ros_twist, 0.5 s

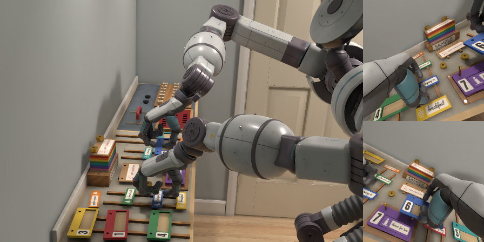R 737 125 78, 0 14 -99, 100 0 0, 7, tips 24 38 133, 27 75 135, 9 56 79. L 717 344 22, 1 -13 -99, -100 -3 0, 17, tips 24 -32 133, 26 -84 136, 8 -54 93. Base. Camera 616 1489 681, 3 -94 -35, -100 -5 4

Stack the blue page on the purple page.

right_twist: {linear: {x: -0.077, y: 0.115, z: -0.007}, angular: {x: 0.00, y: 0.00, z: 0.00}}
right_gripper: {position: 0.000}
right_thumb: {thumb_x: 0.000, thumb_y: 0.000, thumb_z: 0.000}
right_index: {index_x: 0.000, index_y: 0.000, index_z: 0.000}
right_middle: {middle_x: 0.000, middle_y: 0.000, middle_z: 0.000}
left_twist: {linear: {x: 0.000, y: 0.000, z: 0.000}, angular: {x: 0.00, y: 0.00, z: 0.00}}
left_gripper: {position: 0.017}
left_thumb: {thumb_x: 0.000, thumb_y: 0.000, thumb_z: 0.000}
left_index: {index_x: 0.000, index_y: 0.000, index_z: 0.000}
left_middle: {middle_x: 0.000, middle_y: 0.000, middle_z: 0.000}
cmd_vel: {linear: {x: 0.000, y: 0.000}, angular: {z: 0.000}}
